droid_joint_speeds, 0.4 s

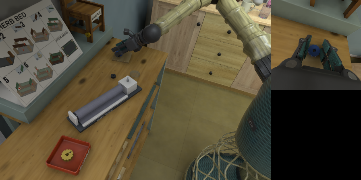R joints 134 67 42 120 49 65 86, 766 -458 46, 70 -31 -65, -40 -92 0, 38. Torso joints 468. Camera 710 479 686, -4 -70 -71, -100 -1 8

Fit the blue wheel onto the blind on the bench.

[0.24, 0.03, 0.07, 0.00, 0.31, -0.03, -0.39, 0.71, 0.000]
